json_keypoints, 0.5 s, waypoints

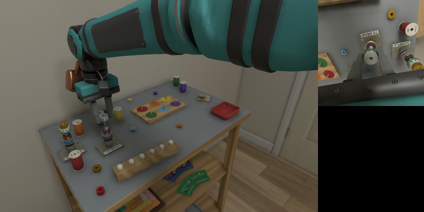R 700 0 122, 0 0 -100, 0 100 0, 32. Camera 182 214 456, 66 -56 -50, -66 -75 -3
{"arm": {"points": [699.5, 0.5, 242.3, 699.8, -25.9, 122.4, 699.9, 26.0, 122.2]}}

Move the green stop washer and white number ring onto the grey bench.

{"arm": {"points": [676.8, -68.7, 277.5, 677.0, -92.7, 157.6, 677.1, -45.6, 157.4]}}
